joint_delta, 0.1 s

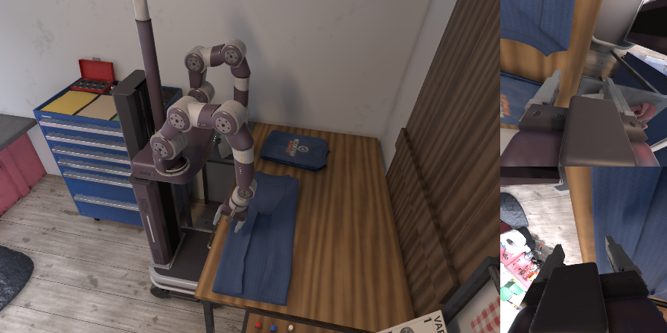R joints 13 32 37 105 -13 26 -93, 285 -262 886, -34 -2 -94, 94 5 -34, 80. L joints -1 -1 62 120 -31 -1 -55, 243 183 911, -1 0 -100, -100 -5 1, 80. Torso joints 777. Base. Camera 499 -1060 1865, -12 76 -64, 98 19 3

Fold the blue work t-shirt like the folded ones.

R494500489492523513507500 L493511489501514500516500 B500500500
